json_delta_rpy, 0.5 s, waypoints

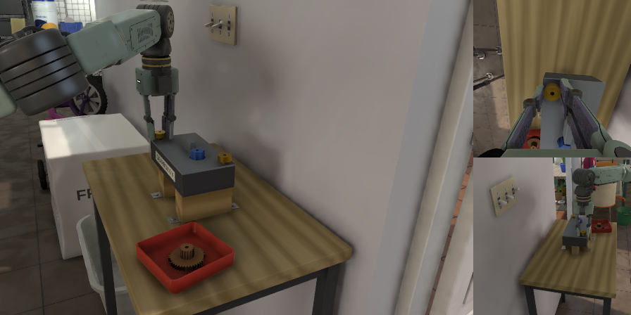R 721 -68 922, 0 0 -100, 98 -18 0, 27. Camera 263 -825 1214, 63 67 -38, 74 -67 3

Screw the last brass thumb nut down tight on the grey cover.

{"arm": {"position": {"x": -0.2, "y": 0.4, "z": -1.1}, "rotation": {"roll": 0.0, "pitch": -0.1, "yaw": -68.3}, "grip": 0.18}}
